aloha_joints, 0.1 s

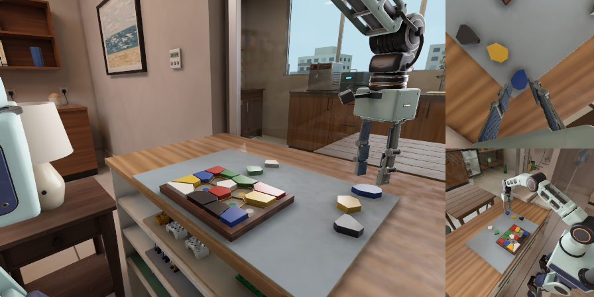R joints 13 69 -6 50 7 61 7, 679 -181 67, 1 0 -100, 42 91 0, 47. Torso joints 416. Base. Camera 105 -328 271, 62 73 -29, 76 -66 -2
[0.229, 1.211, -0.105, 0.867, 0.116, 1.061, 0.116, 0.34, 0.416, 0.000, 0.000, 0.000]

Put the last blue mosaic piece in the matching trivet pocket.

[0.228, 1.214, -0.105, 0.869, 0.116, 1.058, 0.117, 0.43, 0.416, 0.000, 0.000, 0.000]
